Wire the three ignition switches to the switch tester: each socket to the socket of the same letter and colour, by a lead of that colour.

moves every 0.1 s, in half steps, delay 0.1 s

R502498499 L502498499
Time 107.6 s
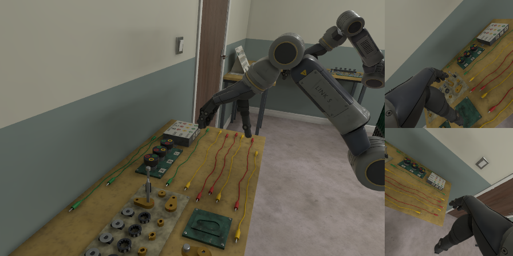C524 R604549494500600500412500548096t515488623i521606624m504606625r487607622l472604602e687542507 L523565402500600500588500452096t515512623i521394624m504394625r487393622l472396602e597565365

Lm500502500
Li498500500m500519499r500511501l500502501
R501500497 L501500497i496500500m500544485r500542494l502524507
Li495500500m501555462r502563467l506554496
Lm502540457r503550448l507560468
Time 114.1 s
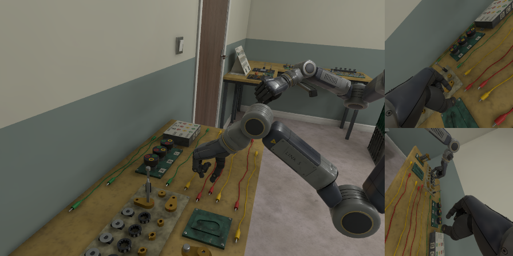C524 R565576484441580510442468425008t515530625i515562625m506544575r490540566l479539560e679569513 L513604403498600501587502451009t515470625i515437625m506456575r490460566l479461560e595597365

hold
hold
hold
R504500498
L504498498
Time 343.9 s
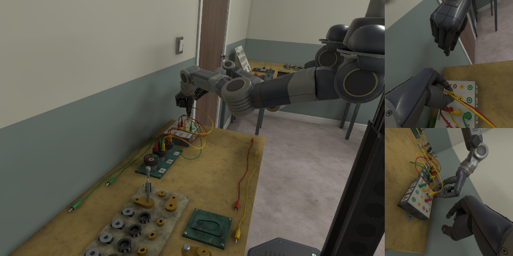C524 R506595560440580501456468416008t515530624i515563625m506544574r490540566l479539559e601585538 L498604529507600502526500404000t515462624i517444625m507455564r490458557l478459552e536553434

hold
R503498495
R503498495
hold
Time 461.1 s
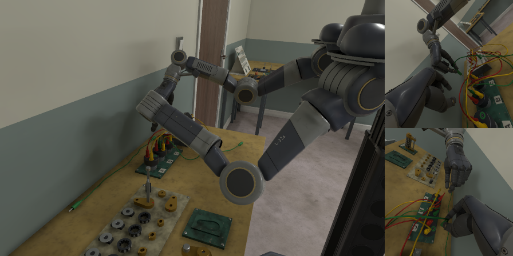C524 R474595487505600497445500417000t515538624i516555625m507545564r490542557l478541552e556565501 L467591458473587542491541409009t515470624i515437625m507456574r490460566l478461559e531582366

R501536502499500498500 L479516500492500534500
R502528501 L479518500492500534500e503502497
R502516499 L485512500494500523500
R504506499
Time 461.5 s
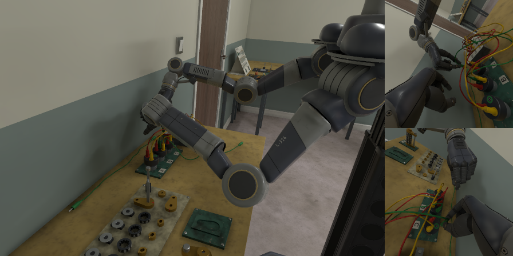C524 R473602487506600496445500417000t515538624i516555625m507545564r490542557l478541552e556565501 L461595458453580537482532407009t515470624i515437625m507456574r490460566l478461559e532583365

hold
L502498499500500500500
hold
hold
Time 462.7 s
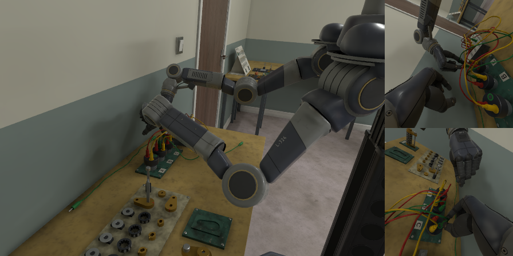C524 R474607487509599493445499417000t515538624i516555625m507545564r490542557l478541552e555565500 L461595458453580536482532407009t515470624i515437625m507456574r490460566l478461559e532583365

R504510499
R504510501
R504508501
hold
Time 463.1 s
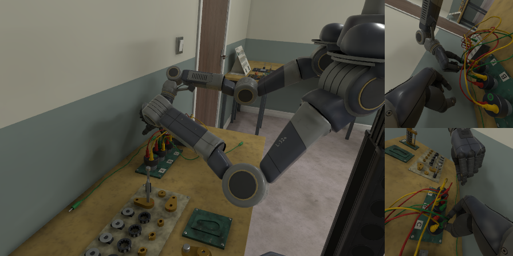C524 R474610486508599493445499417000t515538624i516555625m507545564r490542557l478541552e556566500 L461595458453580537482532407009t515470624i515437625m507456574r490460566l478461559e532583365

hold
hold
R506508500
R508516500
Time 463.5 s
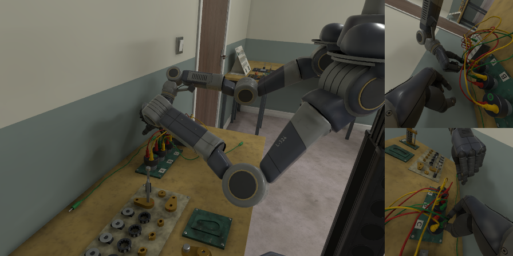C524 R474610487508599493445499417000t515538624i516555625m507545564r490542557l478541552e556566500 L461595458453580537482532407009t515470624i515437625m507456574r490460566l478461559e532583365

R510520499
R510522499
R511526501
R511530501
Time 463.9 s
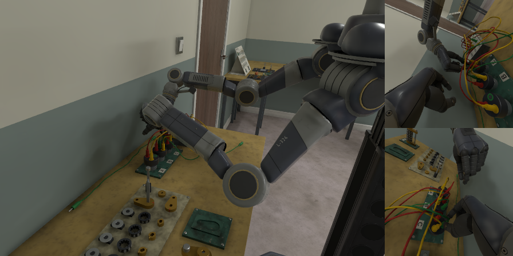C524 R474611486507599493445498417000t514538624i516555625m507545564r490542557l478541552e557567500 L461594458453580537482532407009t515470624i515437625m507456574r490460566l478461559e532583365

hold
hold
R506516500
R504506501
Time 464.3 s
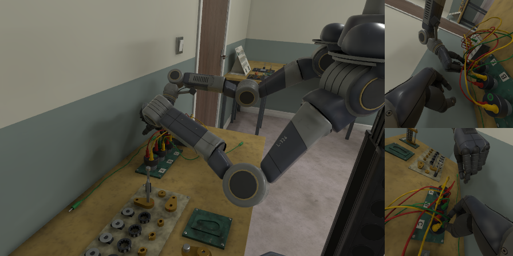C524 R474612486507599493445498417000t513538624i516555625m507545564r490542557l478541552e557568500 L461595458453580537482532407009t515470624i515437625m507456574r490460566l478461559e532583366

R500500500
R498494501
R500492500
Rt502506498i501493498
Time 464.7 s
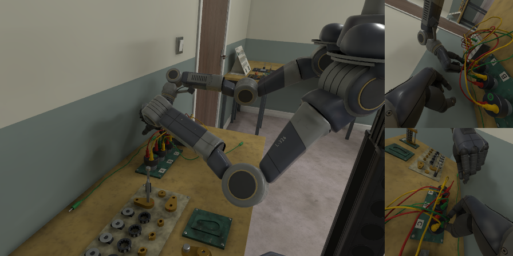C524 R474611487509599493445499417000t514538624i516555625m507545564r490542557l478541552e556566500 L461595458453580537482532407009t515470624i515437625m507456574r490460566l478461559e532583366

Rt502505499i501495499m500499501r500500501l501500501
Rm500499502r500500502l501499502
Rm500499503
Rr500500502l500499502
R504496499
R504494499
hold
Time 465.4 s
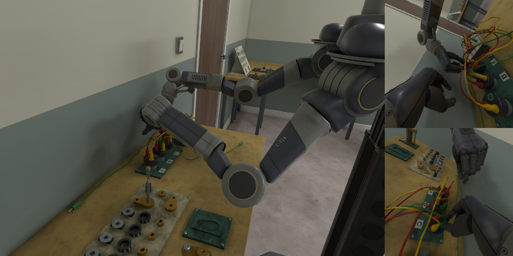C524 R474611486509599493445499417000t514537625i517555626m507544567r490541560l478540555e556566500 L461595458453580537482532407009t515470624i515437625m507456574r490460566l478461559e532583365

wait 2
Rt500504499i500496499m500500501r500500501
Rt500499499i499501499m500500503r500500502l501500502
Rt500494500i499507500m500500506r500498504l501498503
Rt500493500i499509500l501499503
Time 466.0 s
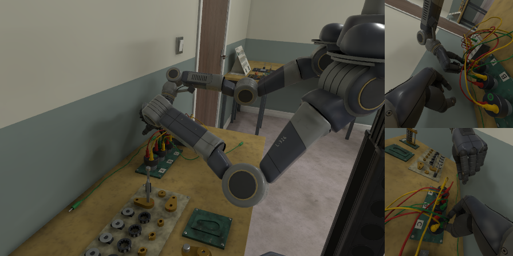C524 R474610486509599493445499417000t515536624i516556625m507543571r490541562l479539557e556566500 L461595458453580537482532407009t515470624i515437625m507456574r490460566l478461559e532583365

Rt500494500i499508500m500500502r500499503l500499502
Rm500500501
Rl500500501
Rr500501501
R497486505 L506496498
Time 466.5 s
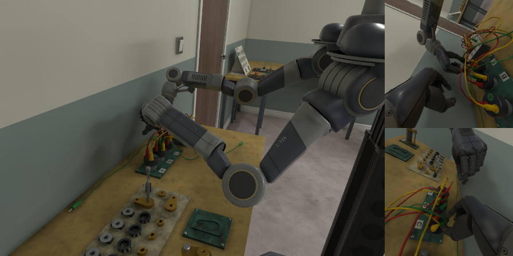C524 R474610486509599493445499417009t515530624i515564625m507544574r490540565l478539559e556566500 L461595458453580537482532407009t515470624i515437625m507456574r490460566l478461559e532583365

R486460515 L513494496
R491440517501506502500 L521490494
R515432514501516502500 L525488494
R541444512502524499500 L527486494
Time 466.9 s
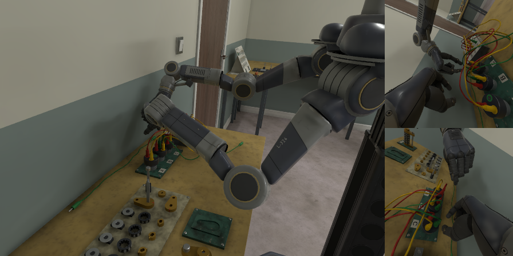C524 R472601489508599493442499419009t515530624i515564625m507544574r490541566l478539559e555564502 L464593457453580537482532407009t515470624i515437625m507456574r490460566l478461559e534584364

R560468511502532499500 L529486493
R567488509502536499500 L533486492
R569498508502536499500e563568502 L535484491
R566504509502536501500 L534482490
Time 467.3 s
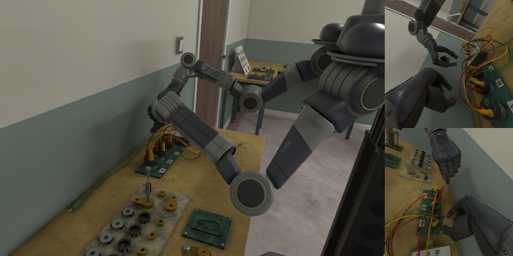C524 R484595492506600493424500436009t515530624i515564625m507544574r490541566l478539559e568580503 L470590455453580537482532407009t515470624i515437625m507456574r490460566l478461559e537587362

R563506508502536501500 L536482489
R561506507502536499500 L536482489
R559506507504536499500 L539482490
R559508507504538499500 L537482491
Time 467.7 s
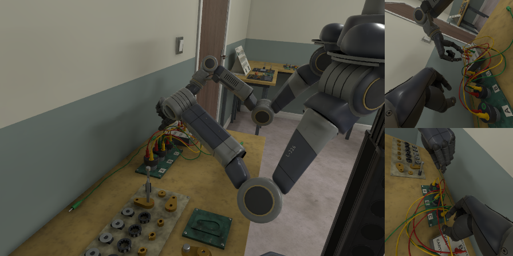C524 R496596493503600493410500456009t515530624i515564625m507544574r490541566l478539559e579589500 L477587453453580537482532407009t515470624i515437625m507456574r490460566l478461559e540589361

R559508509502538499500 L536482489
R557506508502536499500 L536482489
R557506508502536501500 L537482491
R559508507504536501500 L537482491e510504491
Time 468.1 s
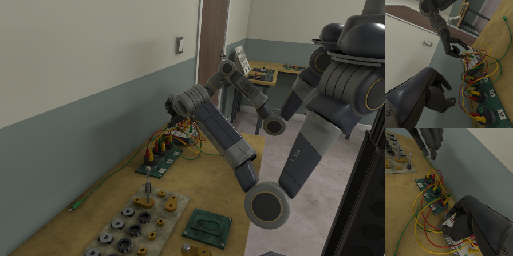C524 R509598495501600494401500484009t515530624i515564625m507544574r490541566l478539559e591596495 L485583451453580536482532407009t515470624i515437625m507456574r490460566l478461559e544591360

R559508507504536499500 L534484490
R559506507502536499500 L531484491
R559508507502536499500 L529486493
R561508509504536499500 L527486494
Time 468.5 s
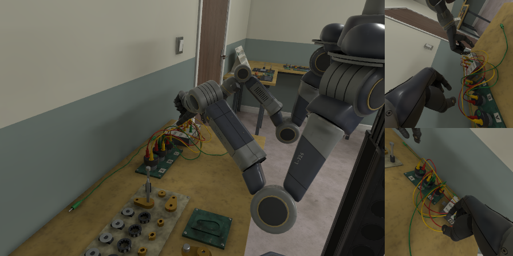C524 R523600498499600497401499516009t515530624i515564625m507544574r490541566l478539559e605602486 L493579449453580537482532407009t515470624i515437625m507456574r490460566l478461559e547592358

R563508508504536499500 L525488492
R566508509502538499500 L523490493
R569508508502536501500 L519490494
R567510509502532501500 L517490495
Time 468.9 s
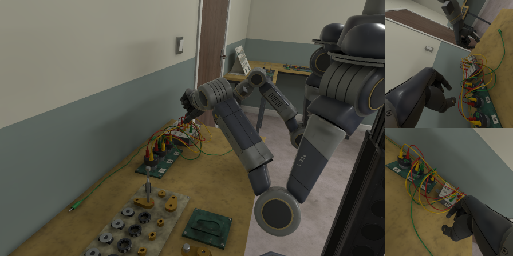C524 R535601499498600499409499540009t515530624i515564625m507544574r490541566l478539559e615603480 L497577447453580537482532407009t515470624i515437625m507456574r490460566l478461559e549593358

R559508507502528499500 L515492495
R542506506501520498500 L512494498
R520502504
L502500499
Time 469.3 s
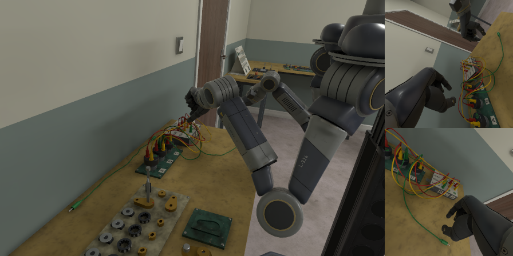C524 R548603501498600500419498559009t515530624i515564625m507544574r490541566l478539559e628603473 L501575447453580537482532407009t515470624i515437625m507456574r490460566l478461559e550593358

R502500499
hold
B499497500
B494488500
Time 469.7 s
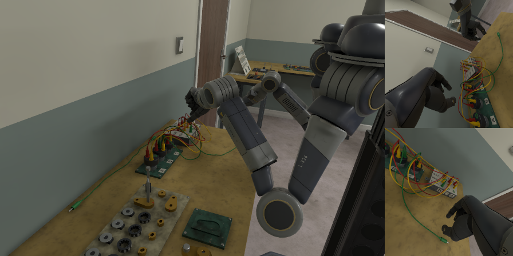C524 R548603501498600501419498559009t515530624i515564625m507544574r490541566l478539559e628603473 L500576447453580536482532407009t515470624i515437625m507456574r490460566l478461559e550593358

B487474500
B483463500
B482461500
B485468500
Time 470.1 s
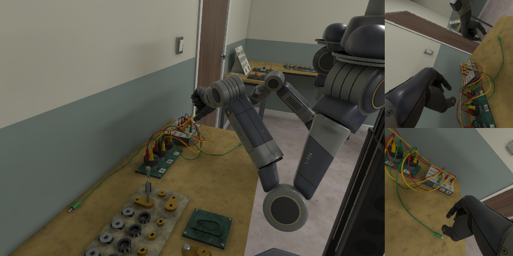C524 R555603508499600501419498559009t515530624i515564625m507544574r490541566l478539559e636603480 L508576453453580537483532407009t515470624i515437625m507456574r490460566l478461559e557593366

B491481500
R490498488502500499500
hold
hold
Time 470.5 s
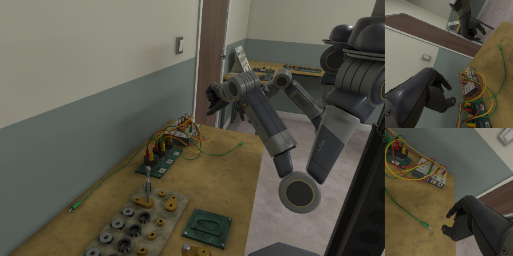C524 R564603518498600500419498559009t515530624i515564625m507544574r490541566l478539559e643603488 L517575463453580536482531407008t515470624i515437625m507456574r490460566l478461559e565593374

hold
hold
hold
hold
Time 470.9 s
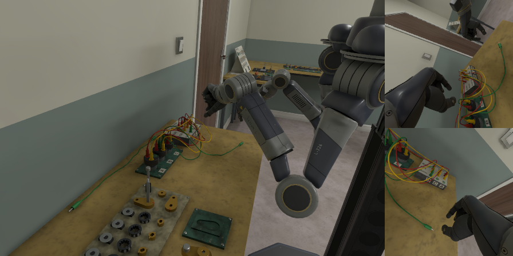C524 R563603516498600501419498559009t515530624i515564625m507544574r490541566l478539559e643603487 L515575461453580537482532407008t515470624i515437625m507456574r490460566l478461559e565593373

hold
hold
hold
R501526498
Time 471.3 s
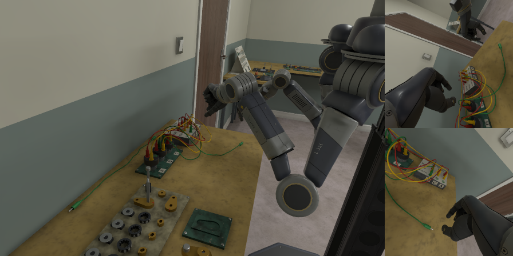C524 R563603516498600501419498559009t515530624i515564625m507544574r490541566l478539559e643603488 L515576461453580537482532407008t515470624i515437625m507456574r490460566l478461559e565593373

R500554494
R498574492500498500500
R497582490
R497578490
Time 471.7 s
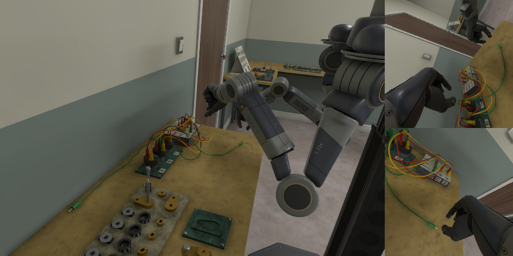C524 R562616515499600501419499558009t515530624i515564625m507544574r490541566l478539559e653600482 L515575461453580537482532407008t515470624i515437625m507456574r490460566l478461559e565593373

R498566494
R501548498
R502532499
R502516499
